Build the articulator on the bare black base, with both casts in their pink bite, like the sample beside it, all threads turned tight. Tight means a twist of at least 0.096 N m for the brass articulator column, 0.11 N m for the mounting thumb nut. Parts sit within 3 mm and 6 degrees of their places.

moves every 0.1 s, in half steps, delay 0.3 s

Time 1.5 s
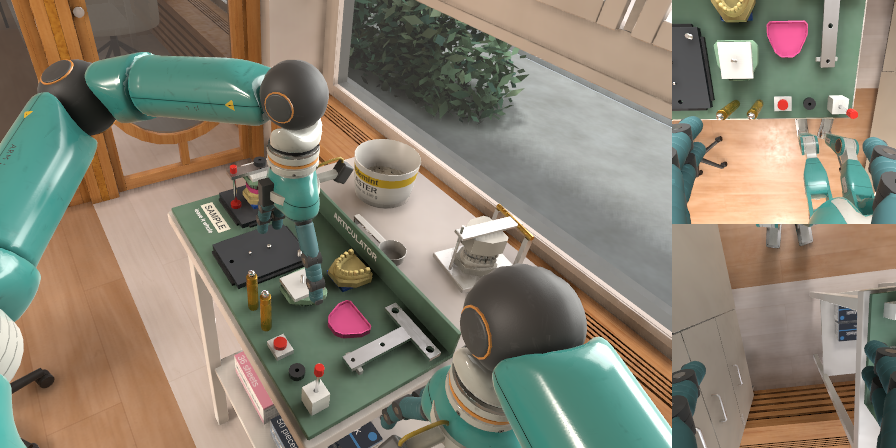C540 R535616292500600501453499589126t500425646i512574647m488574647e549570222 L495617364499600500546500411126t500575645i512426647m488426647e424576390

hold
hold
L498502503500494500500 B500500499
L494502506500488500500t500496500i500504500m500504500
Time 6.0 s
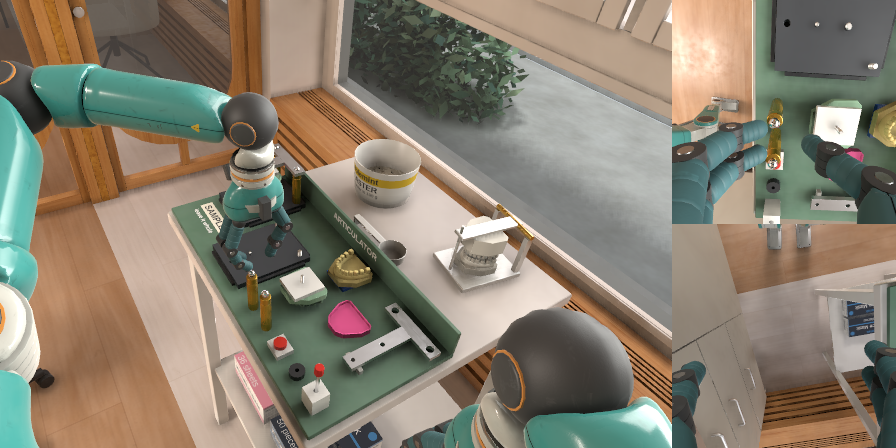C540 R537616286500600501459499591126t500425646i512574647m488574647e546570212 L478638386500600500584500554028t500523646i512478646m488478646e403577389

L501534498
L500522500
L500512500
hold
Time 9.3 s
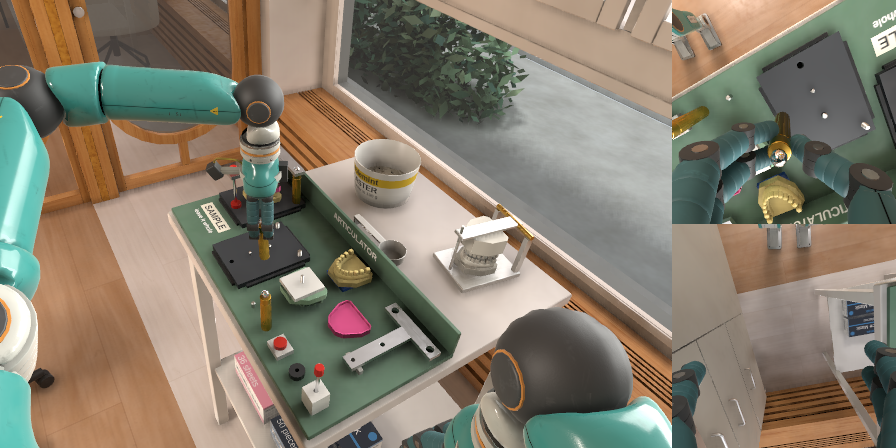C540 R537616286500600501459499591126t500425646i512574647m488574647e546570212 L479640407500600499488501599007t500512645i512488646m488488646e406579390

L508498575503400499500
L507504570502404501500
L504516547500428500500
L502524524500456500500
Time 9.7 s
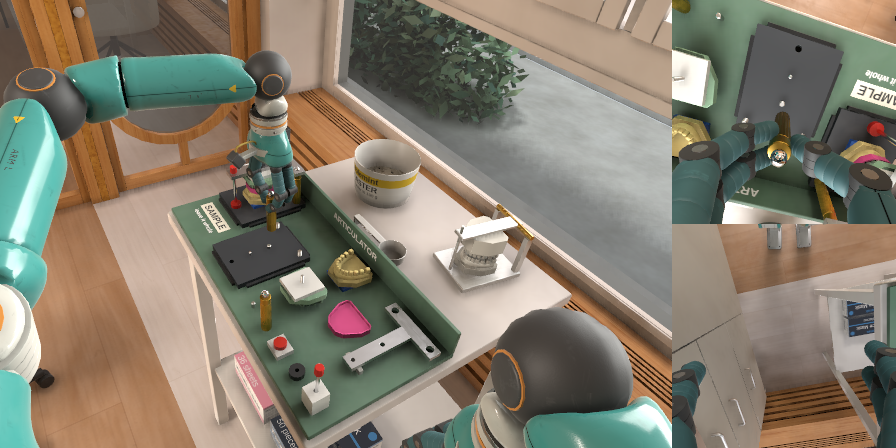C540 R537616286500600501459499591126t500425646i512574647m488574647e546570212 L480637424500600499422500562007t500512645i512488646m488488646e413580392

L501518510503478499500
hold
hold
hold
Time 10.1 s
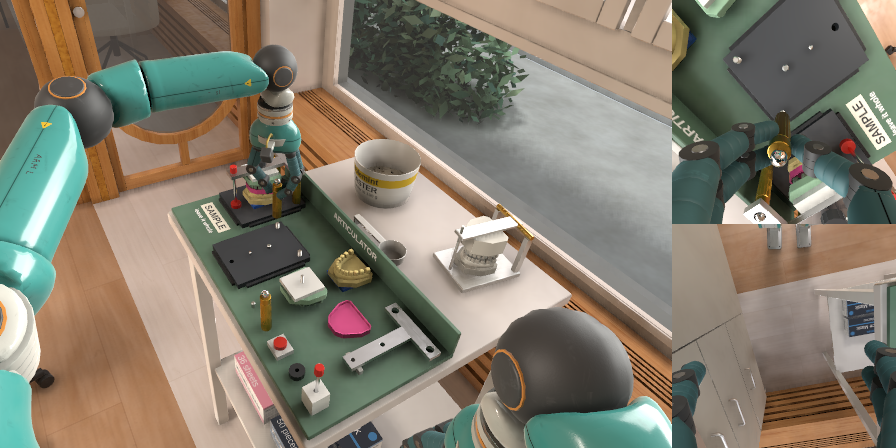C540 R537616286500600501459499591126t500425646i512574647m488574647e546570212 L481641435499600499401499513007t500512645i512488646m488488646e420583393

L498504499
L498510499
L499514497
L501512498
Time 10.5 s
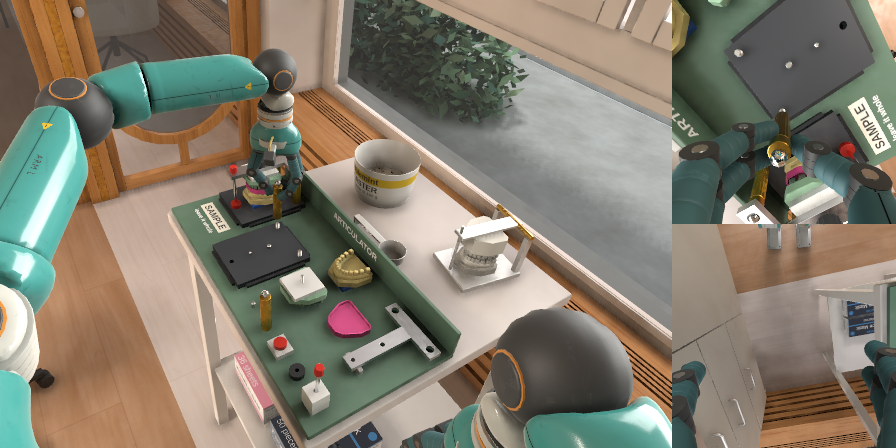C540 R537616286500600501459499591126t500425646i512574647m488574647e546570212 L482642435500600500400500510007t500512645i512488646m488488646e419583393

hold
hold
hold
L501502498
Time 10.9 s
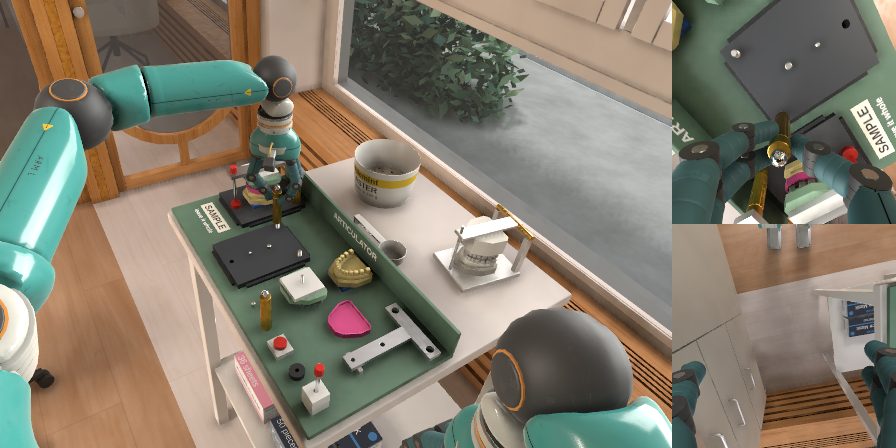C540 R537616286500600501459499591126t500425646i512574647m488574647e546570212 L481644435500600500400500510007t500512645i512488646m488488646e419584393

L501506498
L500508500
L500508500
L500508500
L500508500
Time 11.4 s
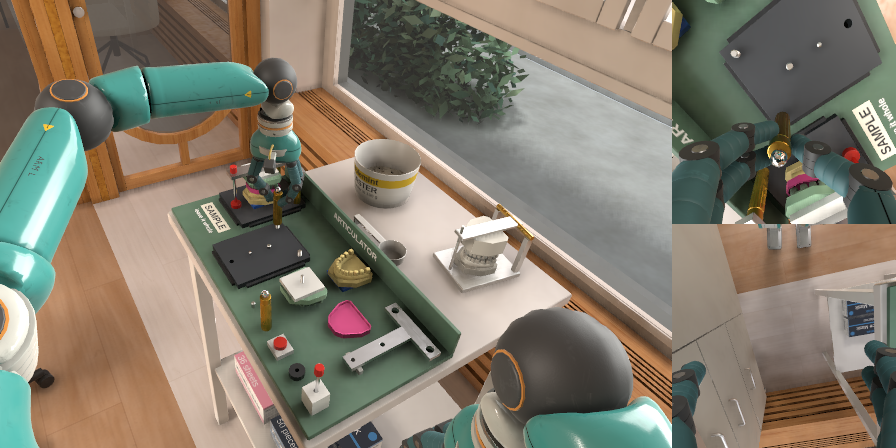C540 R537616286500600501459499591126t500425646i512574647m488574647e546570212 L482645434500600500400500510007t500512645i512488646m488488646e419584393

L500506500
L501502498
hold
hold
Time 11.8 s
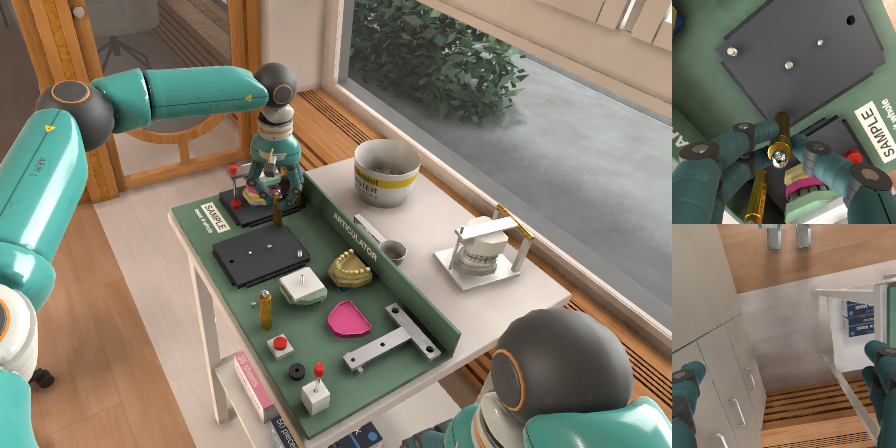C540 R537616286500600501459499591126t500425646i512574647m488574647e546570212 L481647435500600501400499510007t500512645i512488646m488488646e419584393

L500500500499546502500e504496498
L501502503499594502500
L501502503500612500500
L501502503500614500500
L503502502500614500500
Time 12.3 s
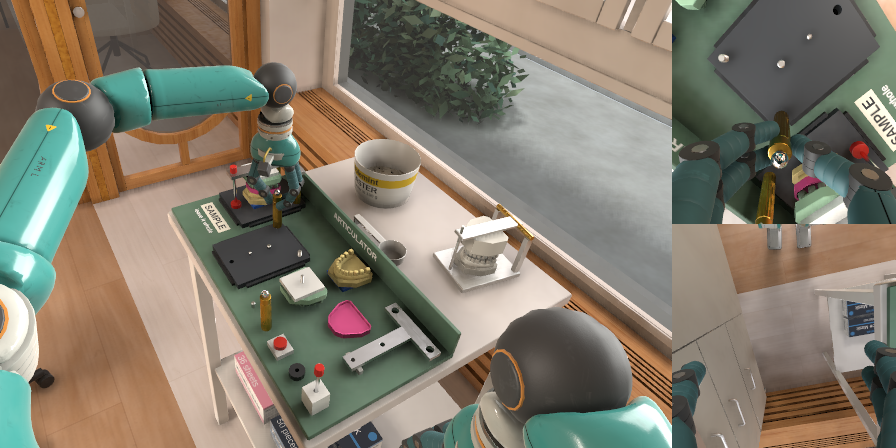C540 R537616286500600500459500591126t500425646i512574647m488574647e546570212 L481647435499600500405499532007t500512645i512488646m488488646e420584393

L503502502500612500500
L502502501500612500500
L503502499500614500500e505498499
L503502499500614500500
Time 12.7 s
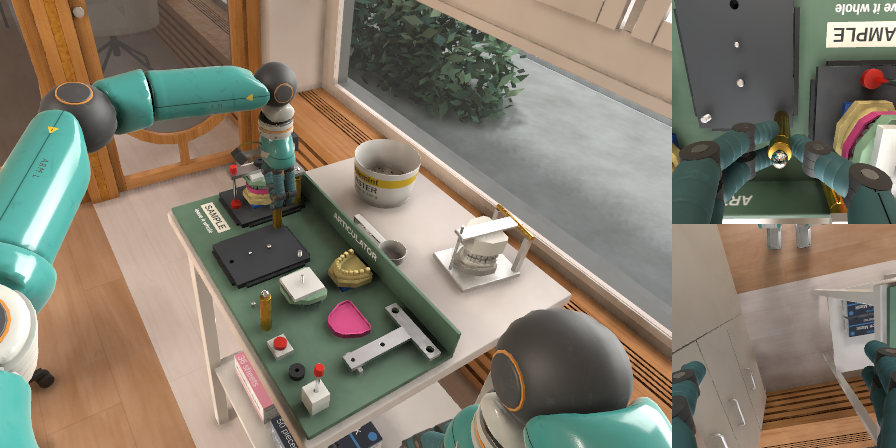C540 R537616286500600501459499591126t500425646i512574647m488574647e546570212 L482647436500600500461500592007t500512645i512488646m488489646e420585393

L503502499500612500500
L503502499502612501500
L504502498502614501500
L502502497500614500500
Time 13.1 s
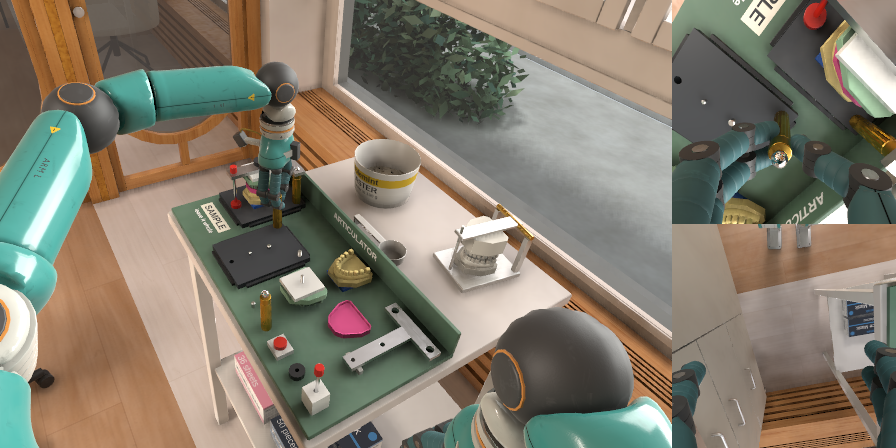C540 R537616286500600501459499591126t500425646i512574647m488574647e546569212 L482647435500600499543501590007t500512645i512488646m488489646e421585393

L501502498500612500500
L501502498500612500500
L499500497500614500500e497498501
L499502497500614500500
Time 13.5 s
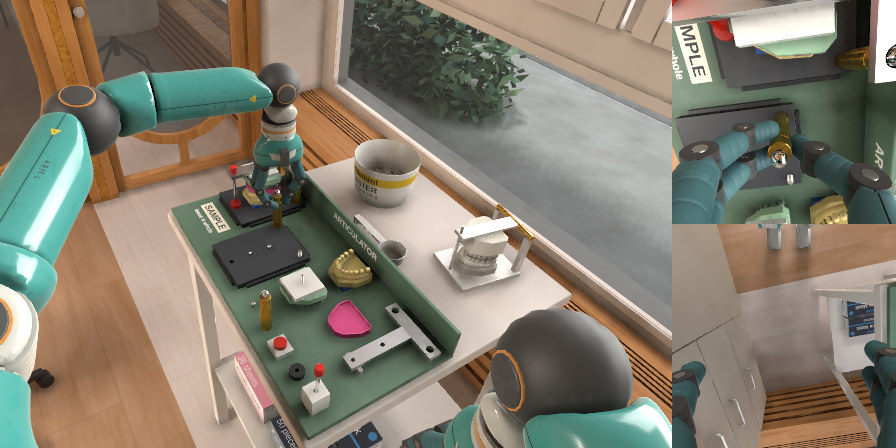C540 R537616286500600501459499591126t500425646i512574647m488574647e546570212 L483647435500600500596501528007t500512645i512488646m488489646e421586393

L499502497500612500500
L499502497500612500500
L499500497500612500500
L498502499500614500500e496496500
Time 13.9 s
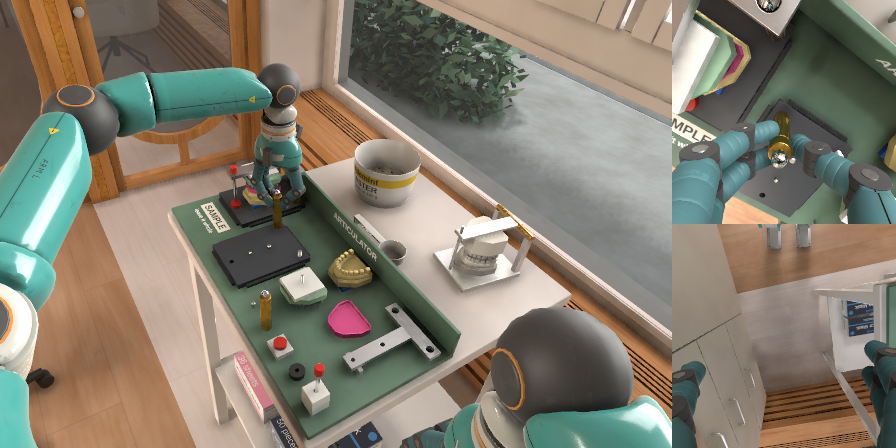C540 R537616286500600501459499591126t500425646i512574647m488574647e545569212 L483648434499600500585500447007t500512645i512488646m488488646e420586393

L498502499498614499500
L497502501498612499500
L497502501500612500500
L497500501500614500500
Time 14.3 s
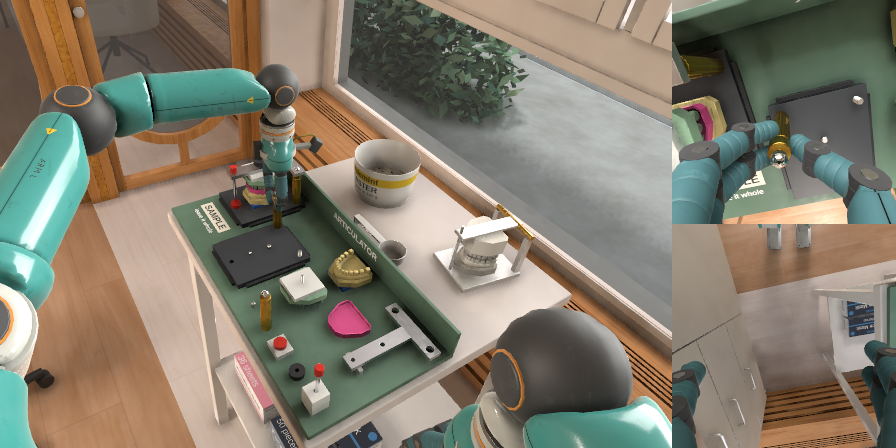C540 R537616286500600501459499591126t500425646i512574647m488574647e545569212 L482647434500600500516500401007t500512645i512488646m488488646e420586393

L497502501500606500500t500491496i500507497m500506498
L499502502500568500500t500497499i500503499m500502499
L500500500500528500500t500501500i500499500m500499500
L500500500500504500500t500502500i500498500m500498500
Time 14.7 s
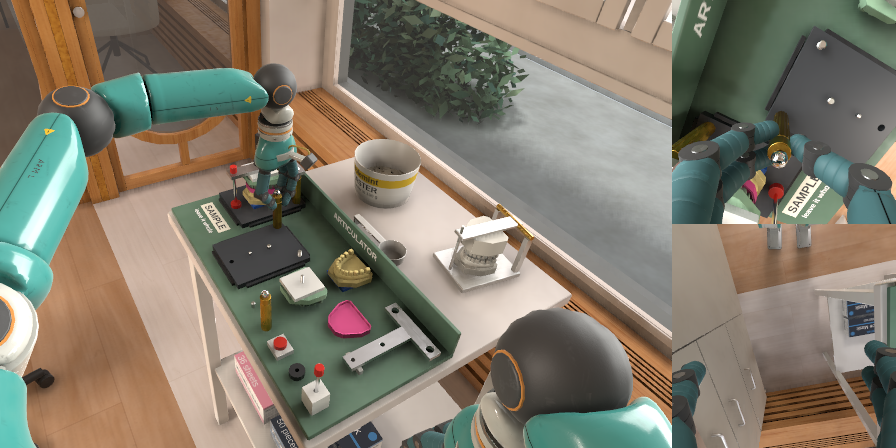C540 R537616286500600500459500591126t500425646i512574647m488574647e545569212 L482648434500600499438499422007t500512645i512488646m488488646e419587393

L502498501500488500500t500503500i500497500m500497500
L503498499500448500500t500504500i500496500m500496500
Re501500498 L503498499500406500500t500506500i500496500m500495500e503492499
L503500499500386500500t500504500
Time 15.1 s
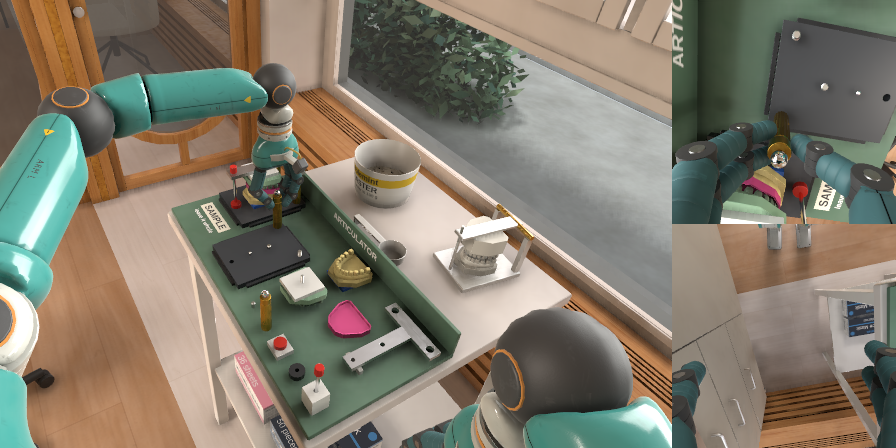C540 R537616286500600501459499591126t500425646i512574647m488574647e545569212 L481648434500600499424500435011t500514645i512486646m488486646e419587394

L503500499500382500500
L502498501500380500500
L502500501499380502500
L502500501500382500500
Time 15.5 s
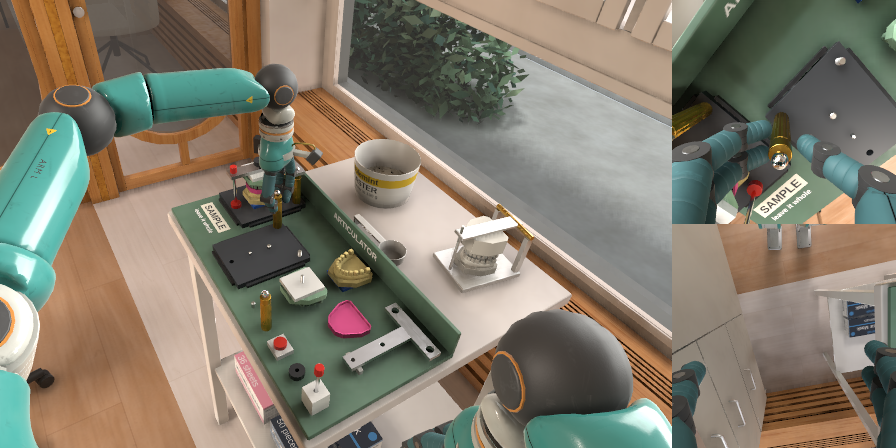C540 R537616286500600500459499591126t500425646i512574647m488574647e545569212 L482647434500600500482500402021t500520645i512482646m488482646e419586393

L503500502500382500500
L502500501500380500500
Re500498500 L502500501500380500500e504492498
Re502506504 L501500503500382500500
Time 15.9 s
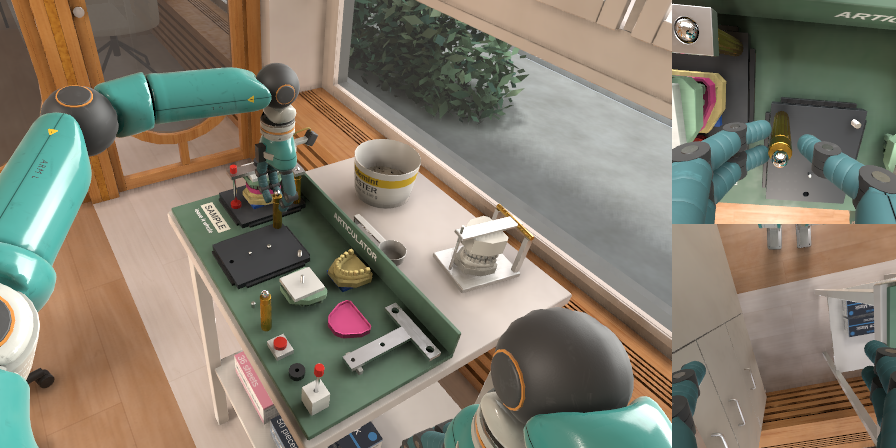C540 R537616286500600501459499591126t500425646i512574647m488574647e545569212 L483647434500600500565500424022t500520645i512481646m488481646e420586393

L501500503500382500500
L498500503500382500500
L498500503500382500500
L499500502500380500500
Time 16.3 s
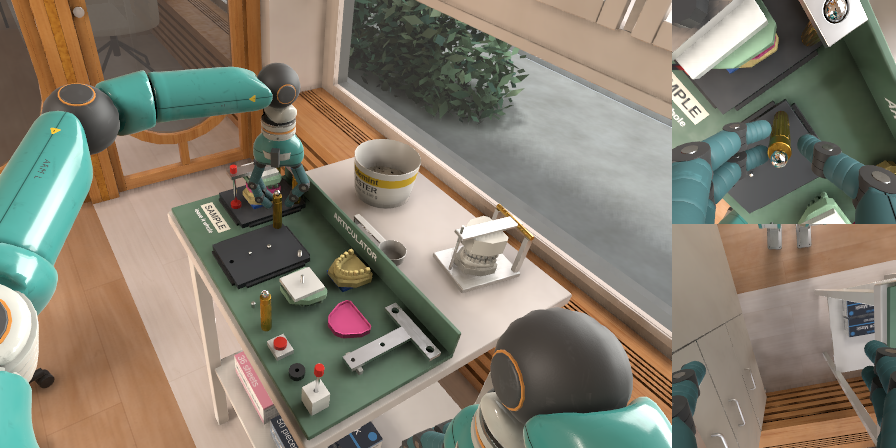C540 R537616286500600501459499591126t500425646i512574647m488574647e546569212 L483647435500600500600500503022t500520645i512481646m488481646e421585393

L497500501500380500500
L497502501500382500500
L497500501500382500500
L497500501500382500500
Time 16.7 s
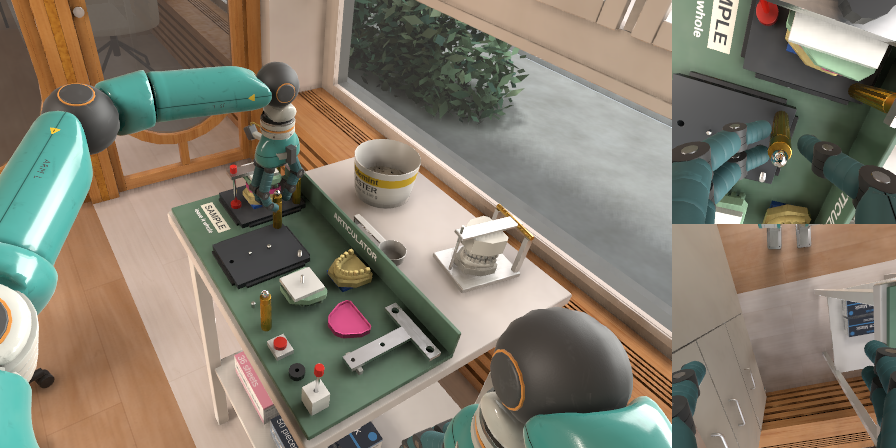C540 R537616286500600501459499591126t500425646i512574647m488574647e546570212 L483647435500600500561500579022t500520645i512481646m488481646e421586393

L497500501500380500500e501494498
L498500499498380499500
L499500497498382499500
L497502498499382502500
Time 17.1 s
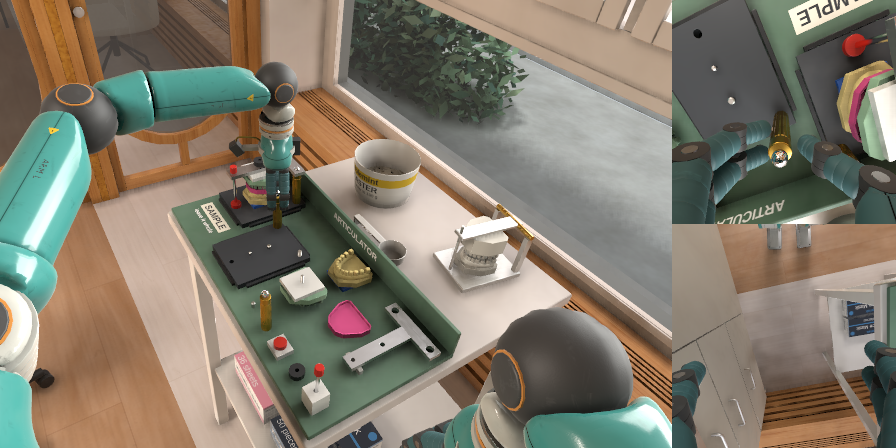C540 R537616286500600501459499591126t500425646i512574647m488574647e546570212 L482647436500600500477500597022t500520645i512481646m488481646e420585393

L499500497500382500500t500496500i500503500m500503500
L499500497500380500500i500504500m500504500
L499500497500388500500t500496500i500504500e500490496
L501500498500428500500t500496500i500504500m500504500
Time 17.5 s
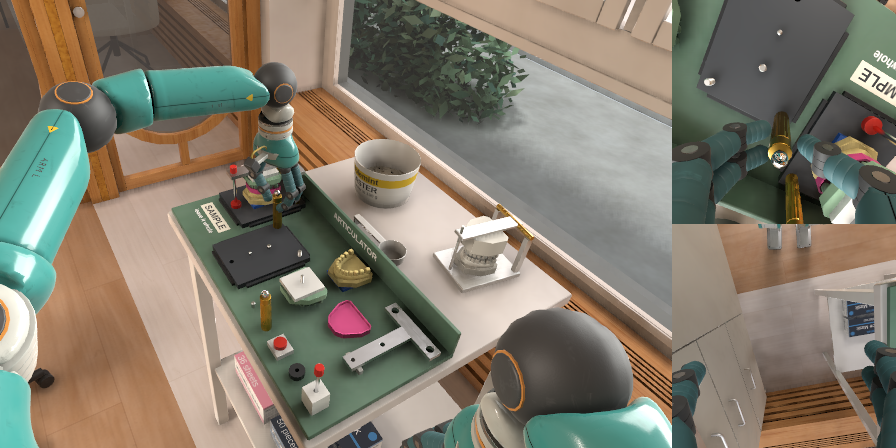C540 R537616286500600501459499591126t500425646i512574647m488574647e546569212 L481647435499600499410500543021t500520645i512481646m488481646e420585393

L500498500500472500500t500496500i500504500m500504500
L500500500500494500500t500501500i500504500m500504500
Lt500501500i500502500m500504500
Lt500496498i500502499m500501499
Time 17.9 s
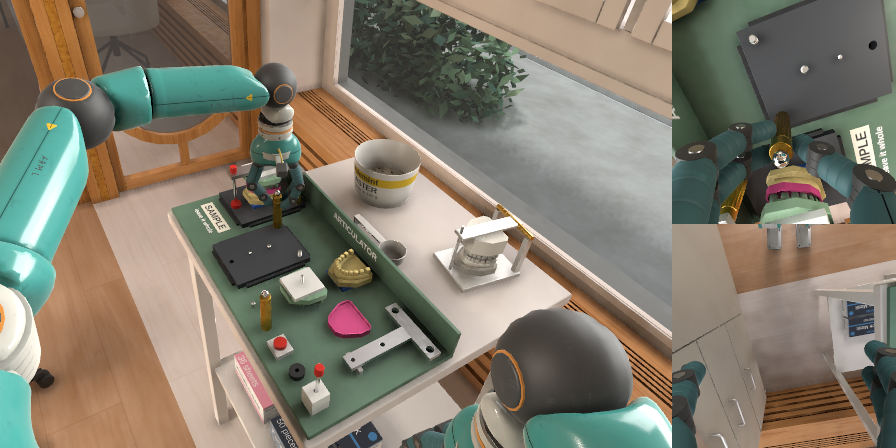C540 R537616286500600501459499591126t500425646i512574647m488574647e546570212 L482647435500600500402499480012t500515645i512486646m488486646e420583393

Lt500490497i500505498m500504498
Lt500489496i500506497m500505497
Lt500491497m500506498
L500500500500526500500i500507498
L499502502500574500500i500507498
L501502503500608500500t500491497m500507498
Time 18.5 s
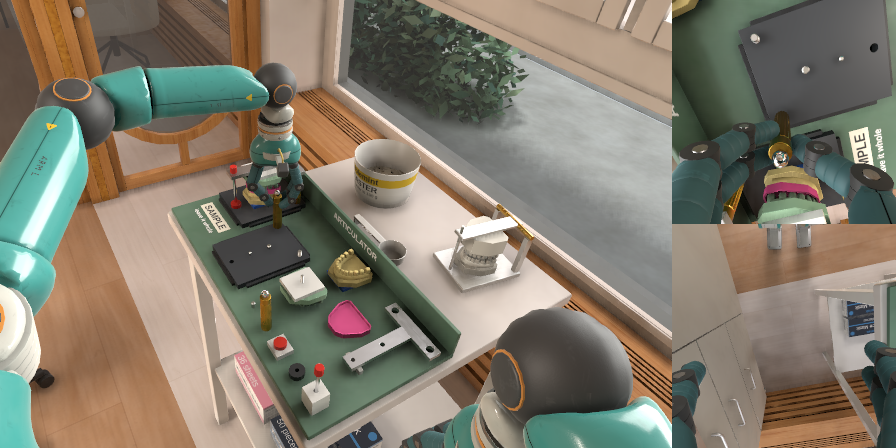C540 R537616286500600501459499591126t500425646i512574647m488574647e546569212 L481647435500600500402499479008t500513645i512488646m488488646e420583393

L501502503500618500500i500507497
L501502503500618500500t500490496i500508497m500507497
L503502502500618500500t500489495i500509496m500508497
L503502502500620500500t500488495
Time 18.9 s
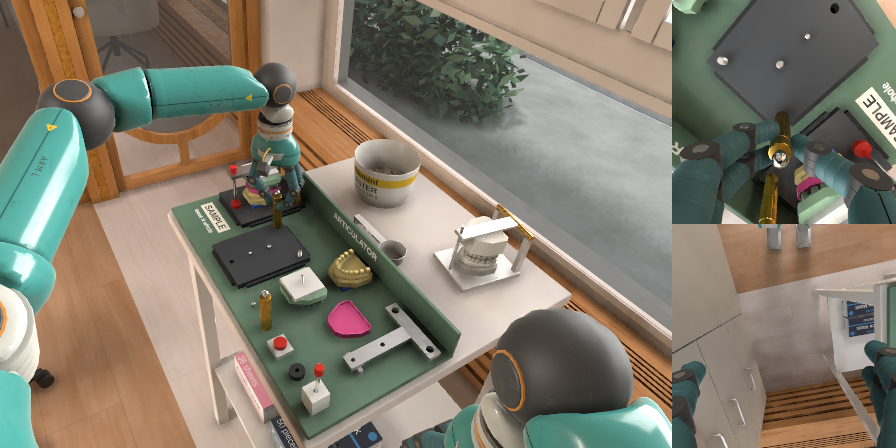C540 R537616286500600501459499591126t500425646i512574647m488574647e546569212 L481647435500600500407500536008t500513645i512488646m488488646e420584393

L503502502500620500500
L504502500500620500500
L503502499500620500500
L503502499500620500500e500498500
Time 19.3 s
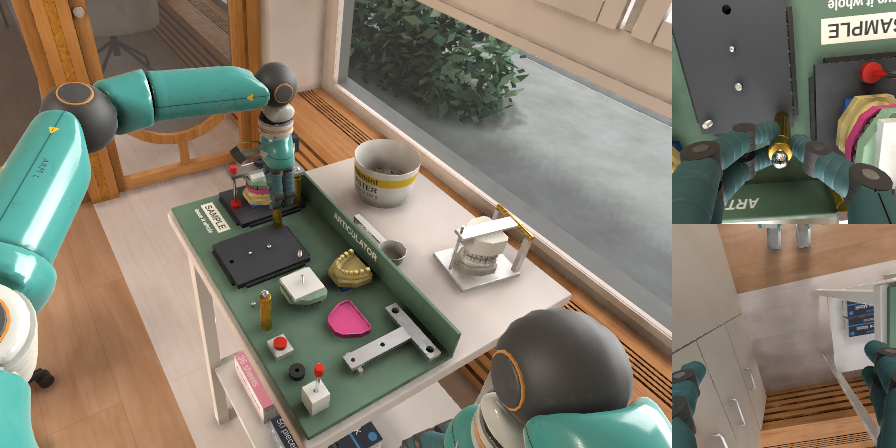C540 R537616286500600501459499591126t500425646i512574647m488574647e546569212 L482648435500600499469501595007t500513645i512488646m488488646e420585393

L504502498500620500500
L504502498500618500500
L502502497500618500500
L502502497500620500500
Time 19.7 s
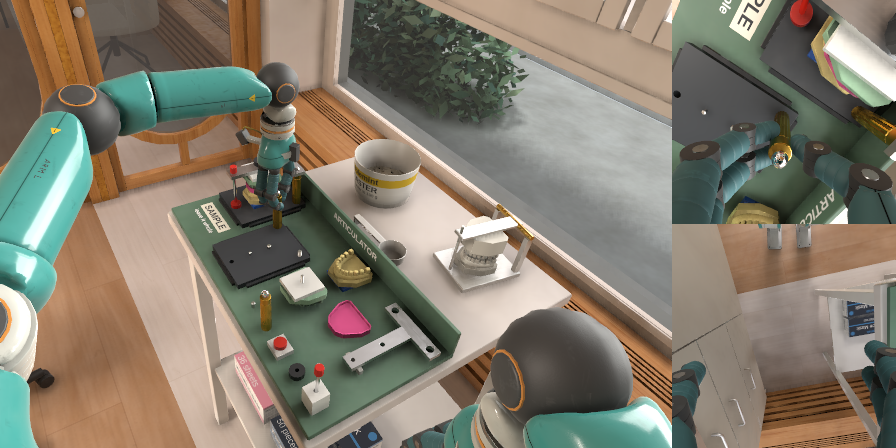C540 R537616286500600501459500591126t500425646i512574647m488574647e546569212 L482648435499600499555501584007t500513645i512488646m488488646e421586393

L500502496500620500500
L499502497500620500500e496496500
L499502497500620500500
L499502497500620500500
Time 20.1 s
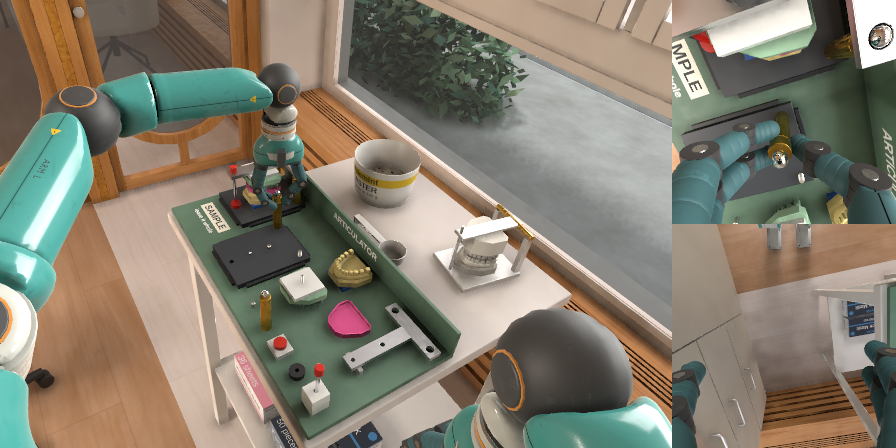C540 R537616286500600500459500591126t500425646i512574647m488574647e545569212 L483648435499600499599501510007t500512645i512488646m488488646e421586393

L498502496500620500500
L497502498500620500500
L497502498498620499500
L497502501498618499500
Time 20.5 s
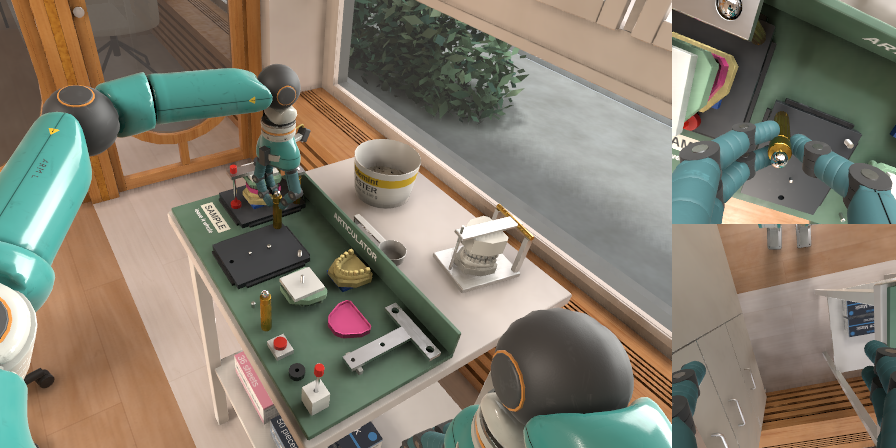C540 R537616286500600501459499591126t500425646i512574647m488574647e545569212 L483648434499600500570500429007t500512645i512488646m488488646e421586393

Re501500498 L497502501500618500500e498496499
L497502501500620500500
L496500502500620500500
L498500503500594500500t500494498i500505499m500504499
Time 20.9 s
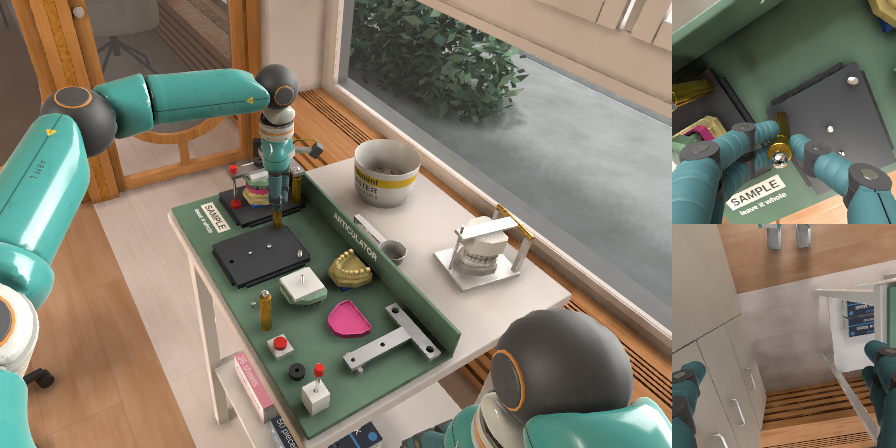C540 R537616286500600501459499591126t500425646i512574647m488574647e545569212 L482648434500600499489499401007t500512645i512488646m488488646e420587394

L499500502500548500500t500499500i500501500m500501500
Lt500501500i500499500m500498500
L500500500500500500500t500503500i500497500m500497500
L500500500500470500500t500504499i500496499m500496499
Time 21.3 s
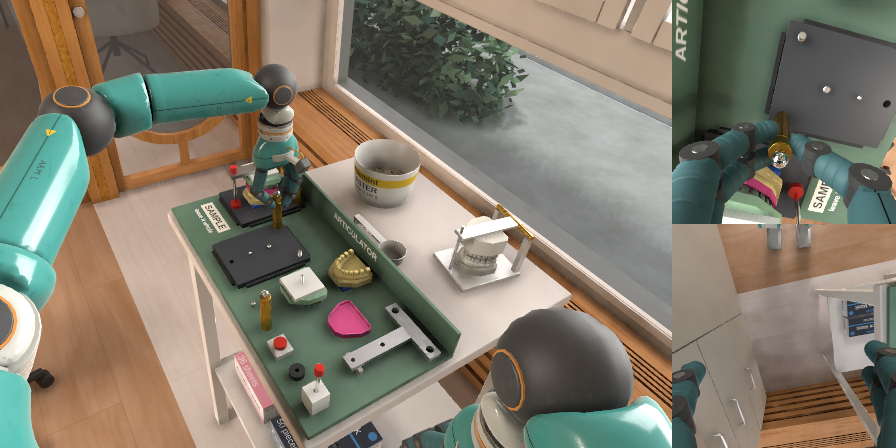C540 R537616286500600501459499591126t500425646i512574647m488574647e545569212 L482648434500600500424499435008t500513645i512488646m488488646e419587393

L503500499500424500500t500505500i500495500m500495500
L503500499500392500500t500504500i500496500
L503500499500382500500
L503500499500380500500
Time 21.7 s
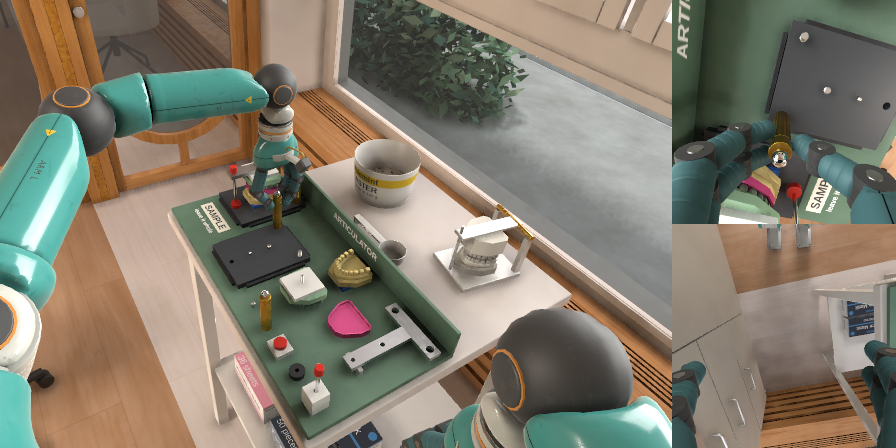C540 R537616286500600501459499591126t500425646i512574647m488574647e545569212 L482648434500600500434499425015t500516645i512484646m488484646e419587393

L503500499500382500500e504494500
Re502504501 L502500501500382500500
L502500501500380500500
L502504501500380500500e503500502
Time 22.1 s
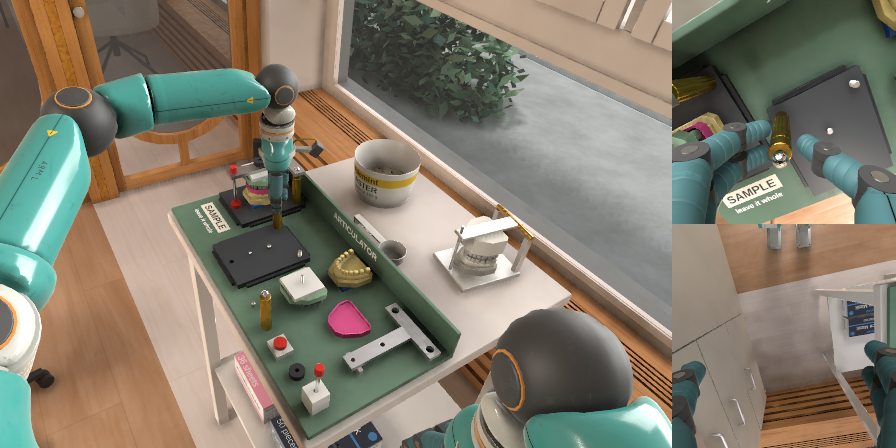C540 R537616286500600501459499591126t500425646i512574647m488574647e545569212 L482648434499600499516500401021t500520645i512481646m488481646e420587394

L504494505501380498500
L501500503500380500500
L499506502499382502500
L501500503500382500500
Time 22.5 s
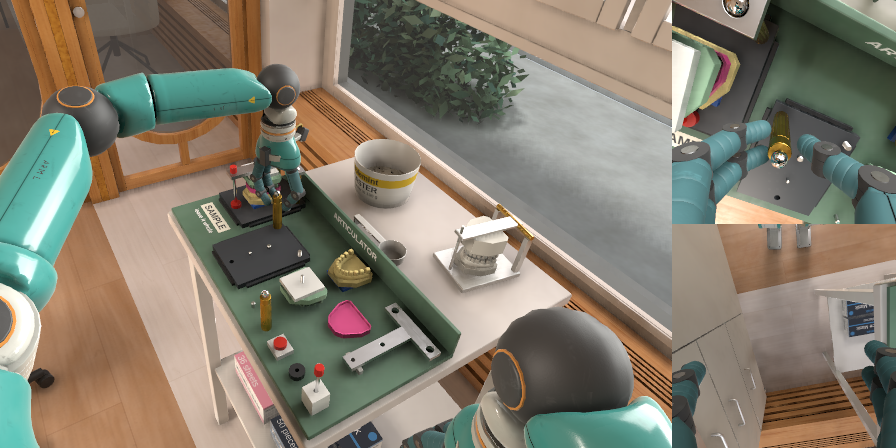C540 R537616286500600501459499591126t500425646i512574647m488574647e546569212 L483647435500600500587500450021t500520645i512481646m488481646e420586393

Re500498500 L499498502500380500500e501492498
L499498502500380500500
L499500502500382500500
L496500502500382500500
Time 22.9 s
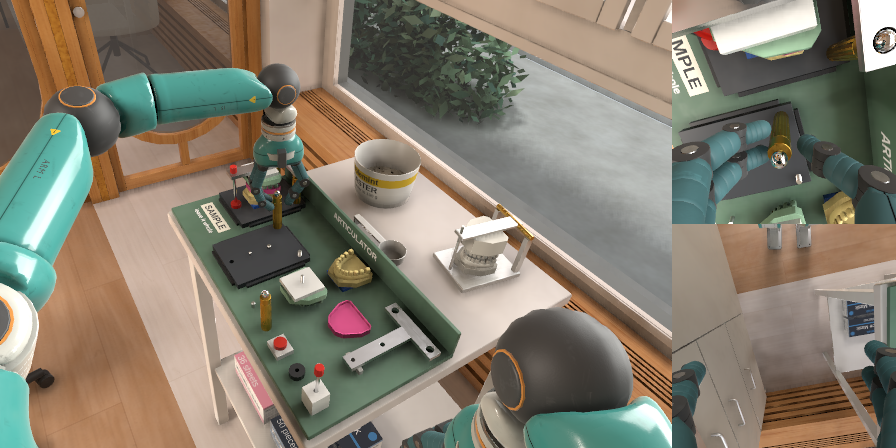C540 R537616286500600501459499591126t500425646i512574647m488574647e545569212 L483648435500600499593500536021t500520645i512481646m488481646e421586393

L496500502500380500500
L497500501500380500500
L498500499500380500500
L497500498500380500500e499492497
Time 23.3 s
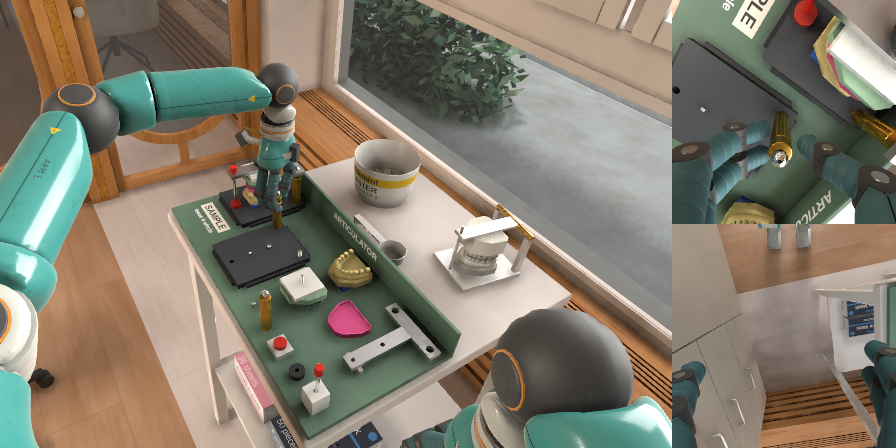C540 R537616286500600501459499591126t500425646i512574647m488574647e545569212 L482648436500600500531500595021t500520645i512481646m488481646e421586393

Re502504501 L497500498500382500500
L498500499500382500500
L499504497500380500500
L501496498500380500500t500495500i500504500m500504500
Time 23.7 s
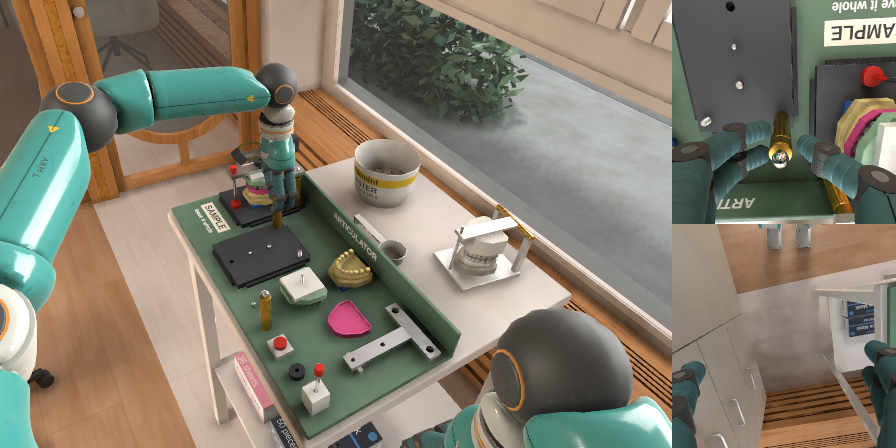C540 R537616286500600501459499591126t500425646i512574647m488574647e545569212 L482647435500600500445500584021t500520645i512481646m488481646e420585393

L499500497498380499500
L499500497500406500500t500495500i500504500m500504500
L500500500500452500500t500495500i500504500m500504500e498494496
L500500500t500495500i500504500m500504500
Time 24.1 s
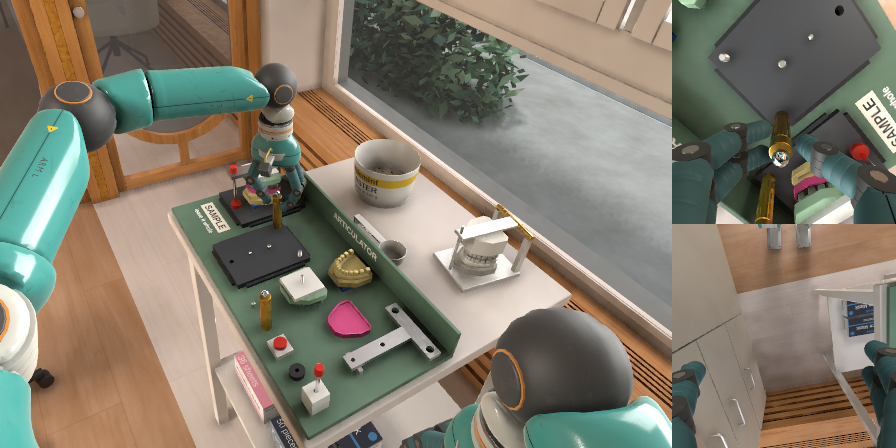C540 R537616286500600501459499591126t500425646i512574647m488574647e546569212 L482648435499600500401499510017t500517645i512483646m488483646e420585393

L500500500500498500500t500501500i500504500m500504500
Lt500497499i500501500m500501500
Lt500492497i500505498m500504498
Lt500487495i500507497m500507497
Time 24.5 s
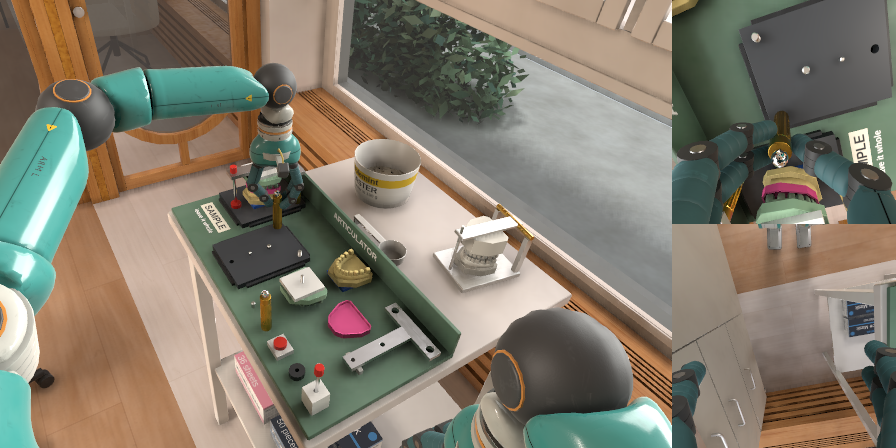C540 R537616286500600501459499591126t500425646i512574647m488574647e546569212 L481648435500600500403499477010t500514646i512486647m488487647e420584393

L500502500500526500500t500486494i500509496m500509496
L501502503500574500500i500510496m500510496
L501502503500608500500t500487494
L501502503500618500500
L503502502500618500500m500509497
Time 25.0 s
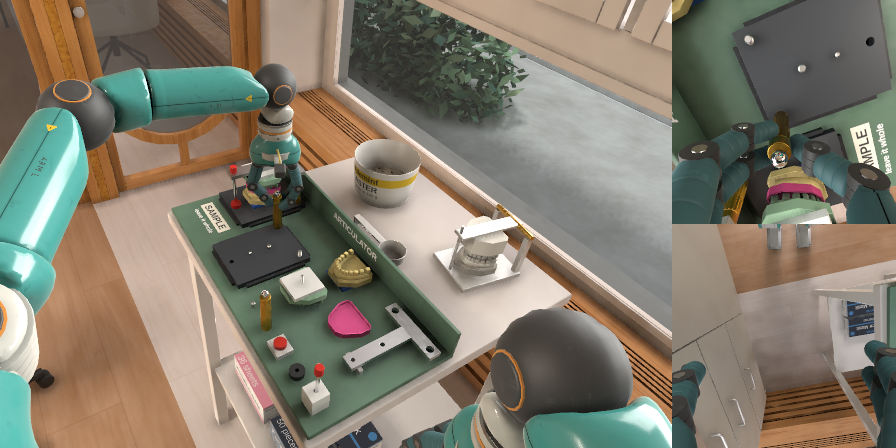C540 R537616286500600501459499591126t500425646i512574647m488574647e546569212 L481648435499600500400499492007t500512645i512488646m488488646e420584393

L503502502500620500500
L504502500500620500500e505500499
L503502499500620500500
L503502499500620500500
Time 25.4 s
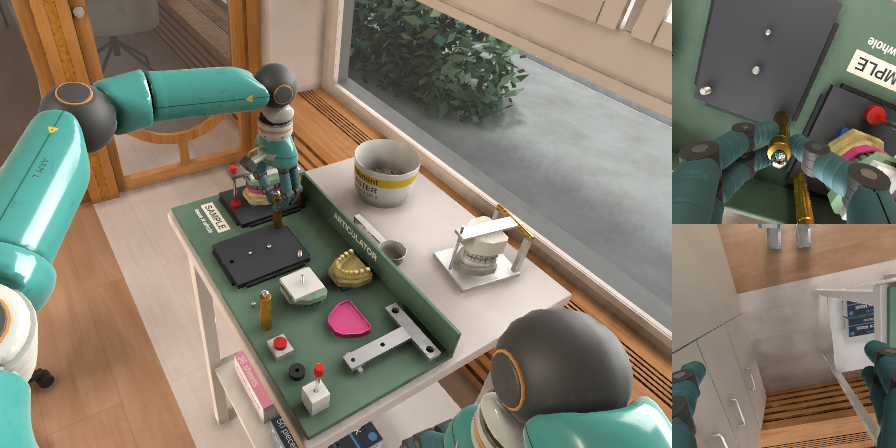C540 R537616286500600501459499591126t500425646i512574647m488574647e546569212 L482648435499600500430500571007t500512645i512488646m488488646e420585393

L503502499500620500500
L504502498500618500500
L502502497500618500500
L502502497500620500500e499498497
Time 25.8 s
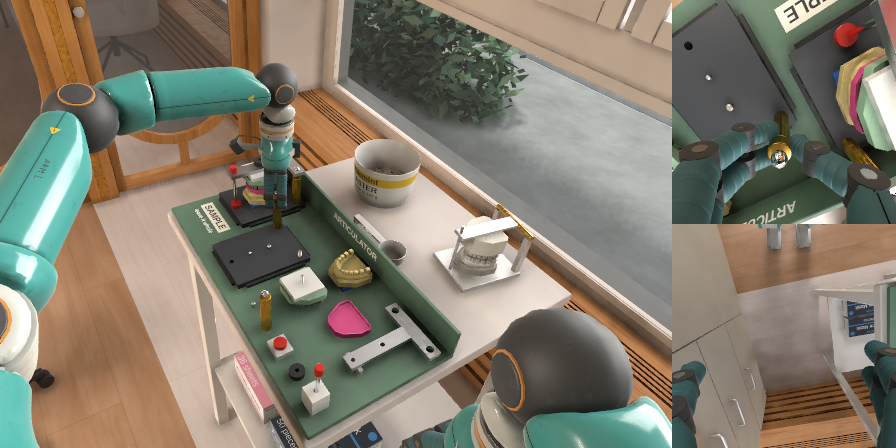C540 R537616286500600501459499591126t500425646i512574647m488574647e546569212 L482648436500600500512500599007t500512645i512488646m488488646e421585393

L502502497500620500500
L500502496500620500500
L499502497500620500500
L499502497500620500500
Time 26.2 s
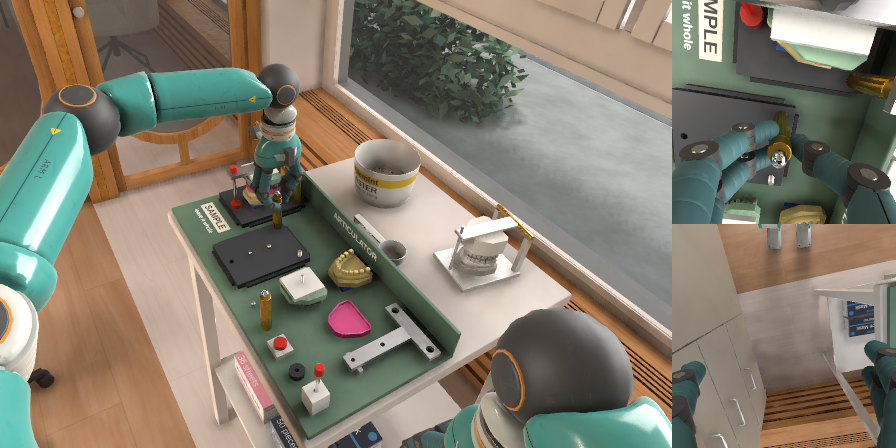C540 R537616286500600501459500591126t500425646i512574647m488574647e545569212 L483648435500600500585500553007t500512645i512488646m488488646e421586393

L499502497500618500500
L497502498500618500500
L497502498500620500500e496494500
Re503506499 L497502498500620500500
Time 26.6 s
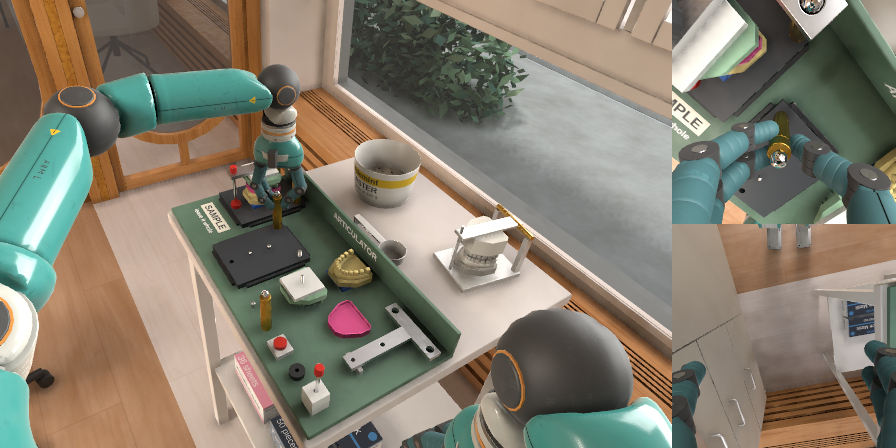C540 R537616286500600501459499591126t500425646i512574647m488574647e545569212 L483648435500600499595500467007t500512645i512488646m488488646e421586393

L497502501500620500500
L497500501500620500500
L496500502501618498500e495494497
L496502502501618498500
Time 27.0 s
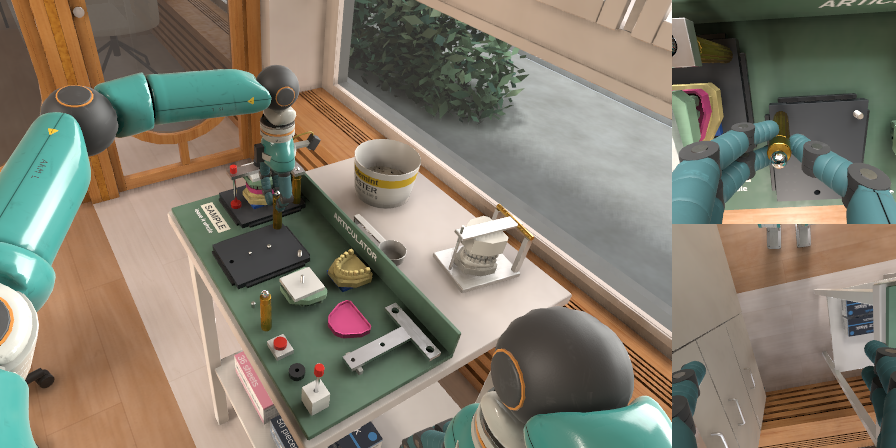C540 R537617286500600501459499591126t500425646i512574647m488574647e545569212 L482648434499600499534500406007t500512645i512488646m488488646e420586393

L498500503500620500500
L499500502499594502500t500494497i500505498m500505498
L499500502500548500500t500501500i500501500m500501500
Lt500501500i500499500m500498500
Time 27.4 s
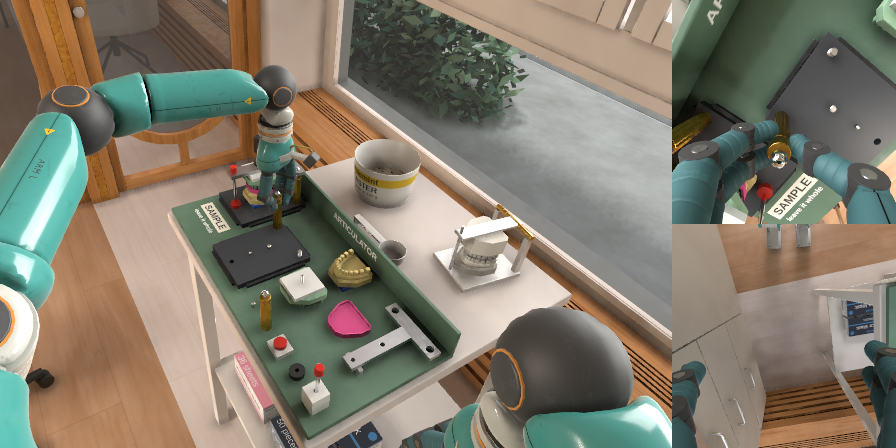C540 R537616286500600501459499591126t500425646i512574647m488574647e545569212 L482648434500600500448500414007t500512645i512488646m488488646e419586393

L500500500500500500500t500502500i500497500m500497500
L501500498500470500500t500503500i500496500m500496500
L503500499500424500500t500506500i500494500m500494500
L503500499500394500500i500496500
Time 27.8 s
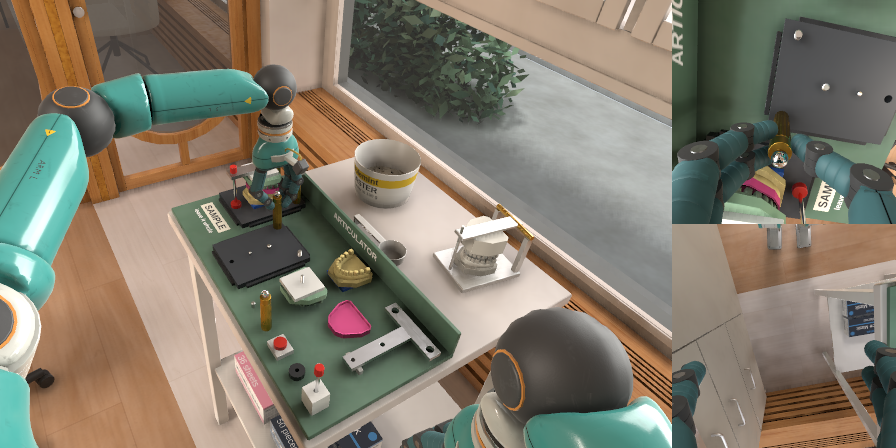C540 R537616286500600501459499591126t500425646i512574647m488574647e546569212 L481648434500600500424500435010t500514645i512486646m488487646e419587393

L503500499500384500500i500498500m500497500
L503500499500380500500e503492499
L503500499500380500500
L503498502500382500500
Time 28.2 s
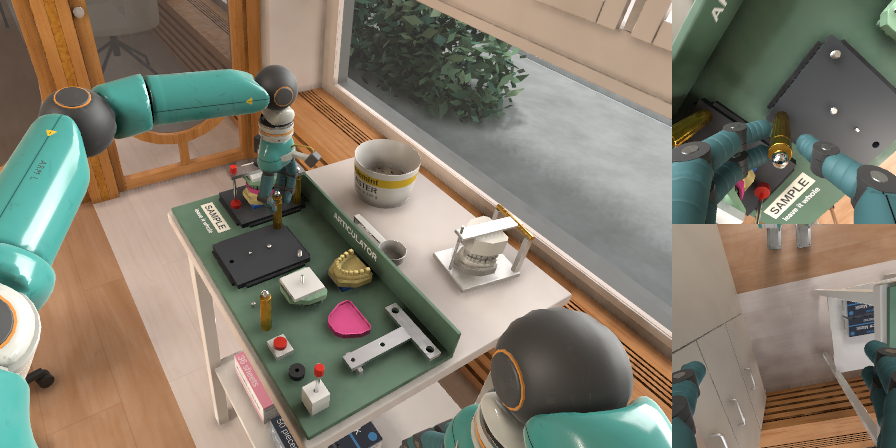C540 R537616286500600501459499591126t500425646i512574647m488574647e546569212 L482648434500600500472500404021t500519646i512481646m488481646e419587394

L502504501500382500500
L502500501500380500500
L501500503500380500500
L501500503500382500500
